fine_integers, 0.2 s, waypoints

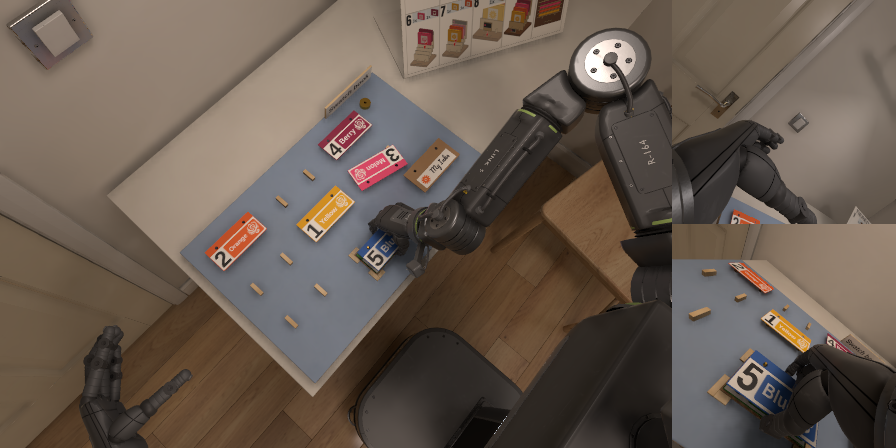R 426 -95 37, -8 9 -99, 100 0 -8, 33, tips 13 6 104, 13 67 105, 5 36 61, -8 34 55, -18 33 49. L 506 290 340, 25 -97 1, -97 -25 1, 81, tips 13 10 103, 18 -89 104, 3 -89 105, -11 -90 102, -24 -88 86. Camera 342 179 868, 20 -26 -94, -74 -67 3
42574,-9545,3741,-21386,-21307,-115,3272,1281,641,10448,1272,6713,10501,497,3633,6099,-822,3404,5464,-1757,3289,4880,50552,29038,34000,13908,-10655,13968,8060,1264,1029,10332,1775,-8898,10428,332,-8947,10526,-1057,-9014,10208,-2365,-8785,8576

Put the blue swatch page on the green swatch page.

42653,-9560,3345,-21346,-21274,-201,3062,1329,760,10448,1279,6605,10500,499,3636,6052,-826,3407,5483,-1729,3291,4878,50559,29047,33988,13904,-10669,13976,8060,1264,1029,10332,1775,-8898,10428,332,-8947,10526,-1057,-9014,10208,-2365,-8785,8576
